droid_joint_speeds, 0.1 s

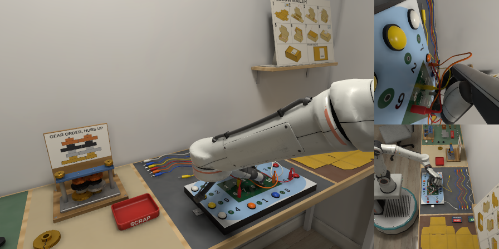R joints -9 -1 123 -100 76 34, 537 -176 45, -20 -79 -58, 93 -34 13, 0, tips 22 56 153, 26 76 156, 9 64 89, -14 60 80, -31 59 72. Torso joints 296. Base. Camera 90 313 419, 84 -44 -31, -48 -88 -3

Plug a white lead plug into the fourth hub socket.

[0.00, -0.04, -0.04, 0.03, 0.02, -0.09, 1.00, -0.006, -0.014, 0.012, 0.000, 0.008, 0.014, 0.000, 0.000, 0.000, 0.000, 0.000, 0.000, 0.000, 0.000, 0.000, 0.000, 0.000, 0.000, 0.00]
